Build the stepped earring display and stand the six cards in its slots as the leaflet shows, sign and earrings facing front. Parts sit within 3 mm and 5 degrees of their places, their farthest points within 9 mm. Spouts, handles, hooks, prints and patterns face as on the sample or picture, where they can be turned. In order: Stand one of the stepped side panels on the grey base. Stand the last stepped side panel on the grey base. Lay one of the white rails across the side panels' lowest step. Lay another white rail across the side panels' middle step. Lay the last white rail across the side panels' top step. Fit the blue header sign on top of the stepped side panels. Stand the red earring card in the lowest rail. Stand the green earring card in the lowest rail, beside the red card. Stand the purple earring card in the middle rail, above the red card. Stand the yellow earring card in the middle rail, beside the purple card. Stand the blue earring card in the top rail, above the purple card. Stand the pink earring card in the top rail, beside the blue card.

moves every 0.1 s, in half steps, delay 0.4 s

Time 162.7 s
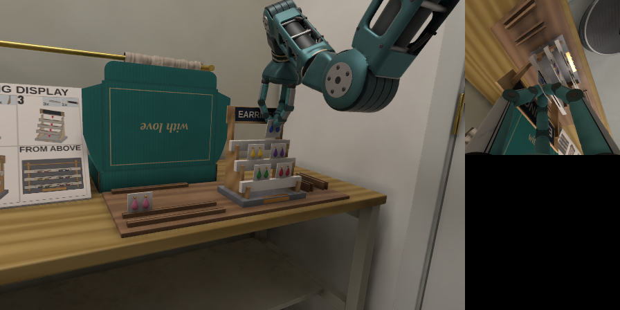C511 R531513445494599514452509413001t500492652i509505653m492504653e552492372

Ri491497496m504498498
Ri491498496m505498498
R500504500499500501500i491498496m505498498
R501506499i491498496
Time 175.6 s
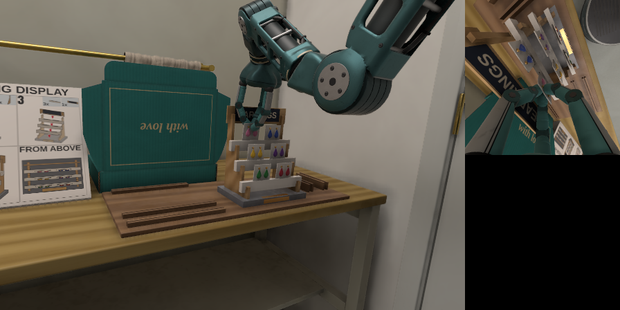C511 R516516438489598518451511414001t500492653i509505653m493504653e547493365

R498510504500500500500i490495495m506499498
Ri490496495m506499497
Ri490496495m506499497
Ri490496495m506499497
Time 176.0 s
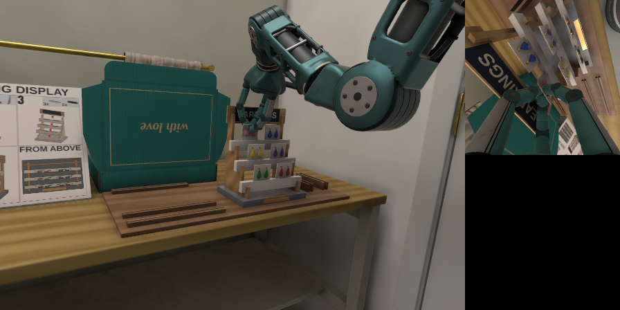C511 R516516438480592534449520416001t500492653i509505653m493504652e553498358

Ri490496495m506499497
Ri490496495m506499497
Ri490496495m506499497
Ri490496495m506499498
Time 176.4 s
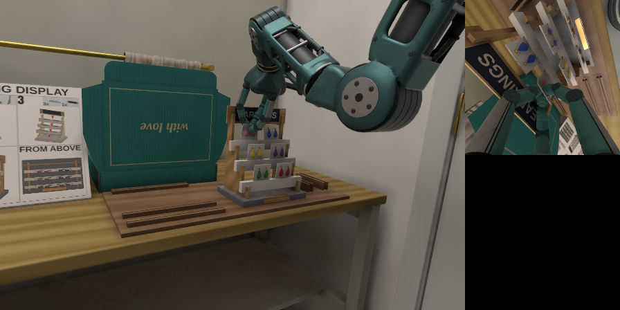C511 R515516438480592534449520416001t500492653i509505653m493504652e553498358

Rt500503499i494498498m503499499
R500508500t500501500i499500500m501500500
Rt500499500i501500500m499500500
Rt500498500i501501500m498501500
Rt500497499i501501499
Rt500497500i502501500m497502500
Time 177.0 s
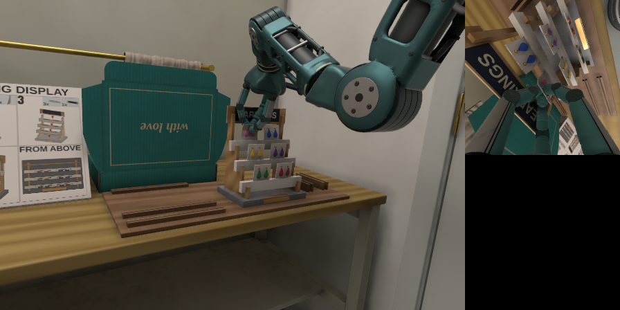C511 R515516438480592534449520416001t500492653i509505653m493504653e553498358

Rt500493500i504502499m495503500
R500502500t500495500m495503500
Rt500497499m497502500
Rt500500499i499500500m499500500
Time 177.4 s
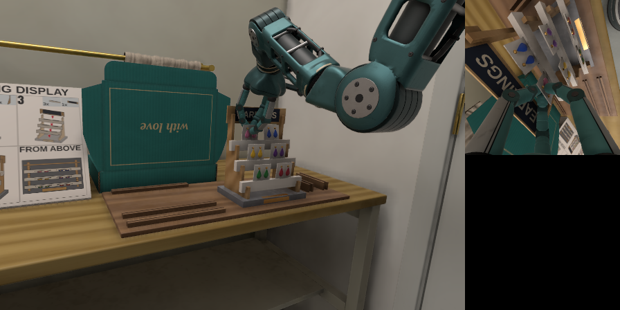C511 R515517438480592534449520416005t500490653i511507653m491505652e553498357

Ri498499500
R500500497t500501500
R502500496
R503500495
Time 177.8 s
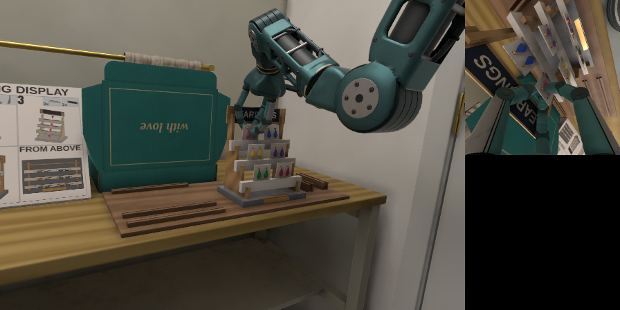C511 R516518438480592534449520416015t500485653i515508652m487507652e553498357

R503500495
R503500495
hold
R501500499
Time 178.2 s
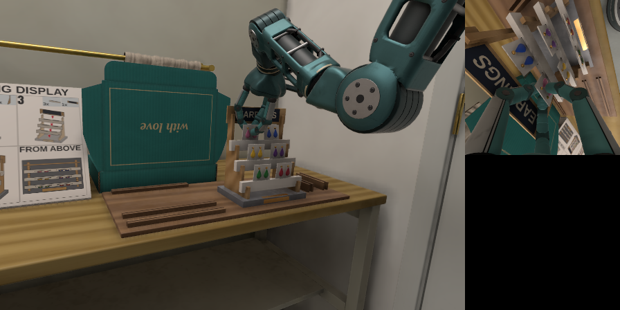C511 R516518438480592534449520416013t500485652i513507652m487507652e553498357

hold
hold
hold
hold
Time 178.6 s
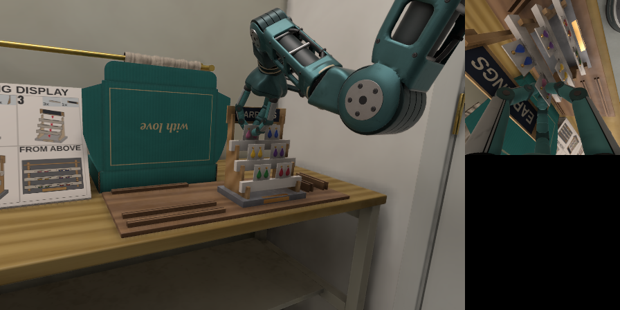C511 R516518437480592534449520416013t500486653i513507652m487507652e554499356

hold
R500498500
R499496501504500502500
R497494505507500505500
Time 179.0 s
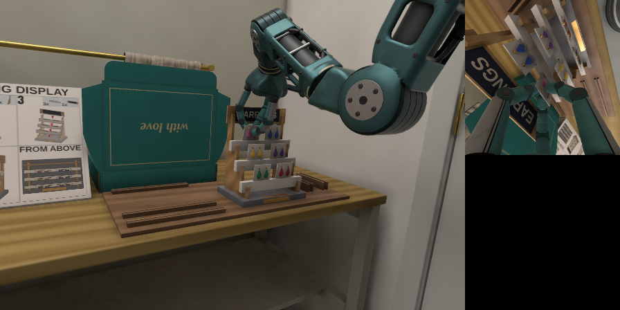C511 R516518437480592534449520416013t500486653i513507652m487507652e554499356

R497494505507500505500
R495494507507500505500
R497496505505500503500
R498498504
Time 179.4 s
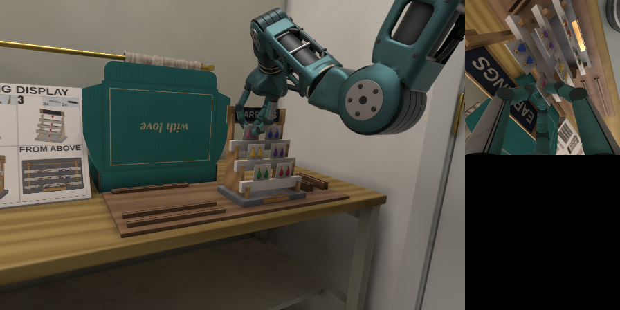C511 R516517437480592535449520416013t500486653i513507652m487507652e554499356

hold
R499500501
hold
hold
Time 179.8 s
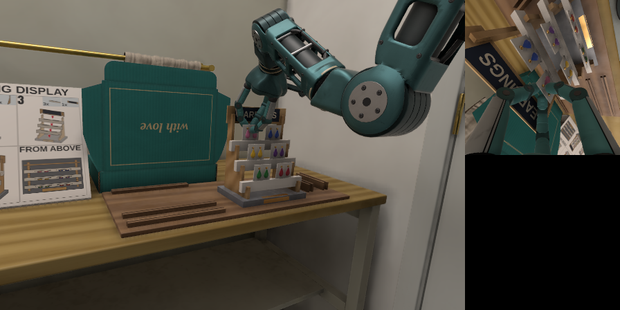C511 R515516439477589539448523417013t500486653i513507652m487507652e555499355

hold
R501500499
R502498496m500500501
R502488496
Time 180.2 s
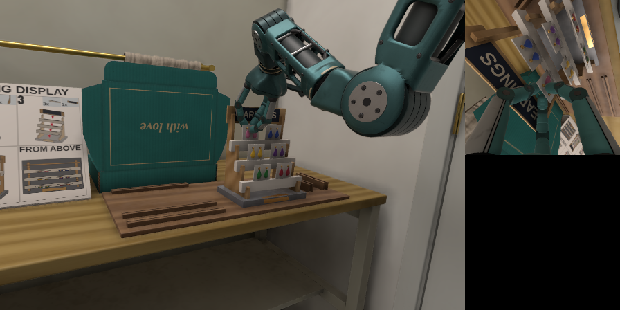C511 R515516439477589539448523417013t500486653i513507652m487507652e555499355

R502476496t500497500i502501500m498501500
R502456490t500491500i507504500m493504500
R504440480t500486500i512507500m488507499
R505428461t500487500i512507500m488507500
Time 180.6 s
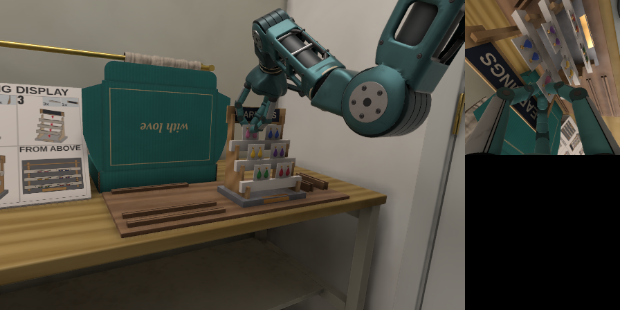C511 R515516438477589539448523417013t500486653i513507652m487507652e555499355

R507426439
R510432427t500496500
R511444423m498501500
R509460433
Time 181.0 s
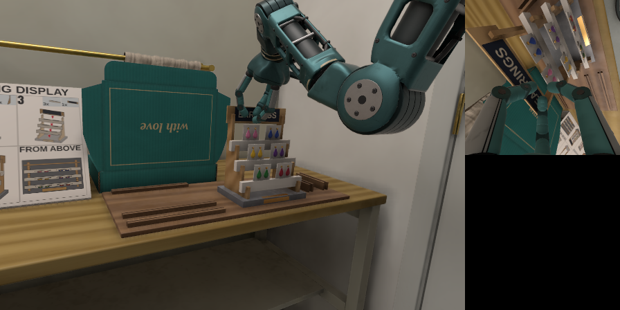C511 R516508436477589539448523417026t500478653i518510652m482510653e553498356

R507476448
R503492468
R502502482
hold
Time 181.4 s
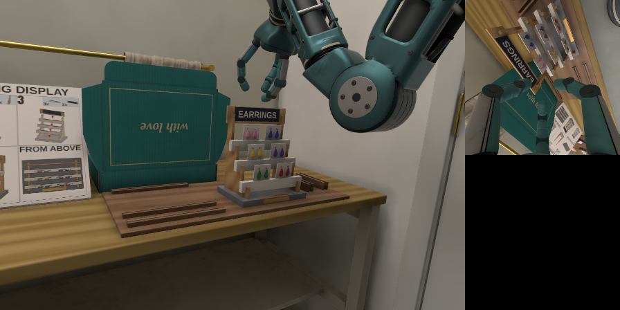C511 R518493422477589540448523418044t500469653i526515652m474515653e550498355

hold
hold
hold
hold
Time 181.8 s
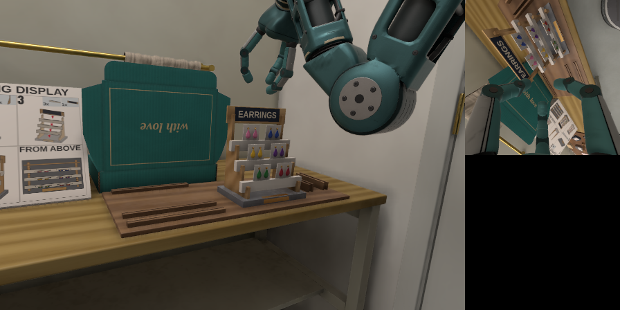C511 R519491414477589539448523417045t500469653i526515652m473515653e550498353

hold
hold
hold
hold
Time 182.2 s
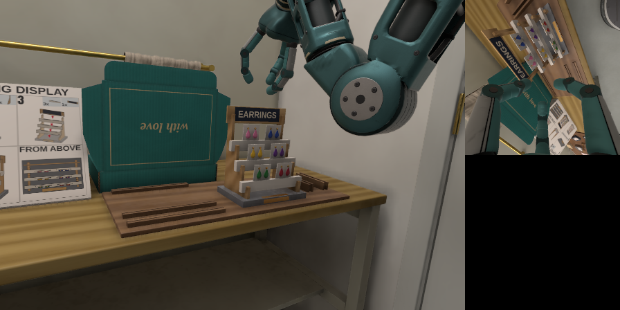C511 R519491414477589539448523417045t500469653i526515652m473515653e550498353

hold
hold
hold
hold
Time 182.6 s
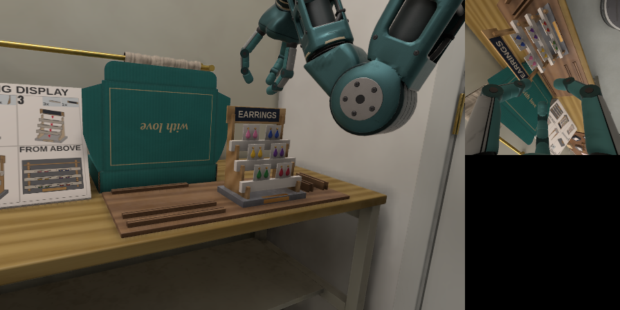C511 R519491414477589539448523417045t500469653i526515652m473515653e550498353

done
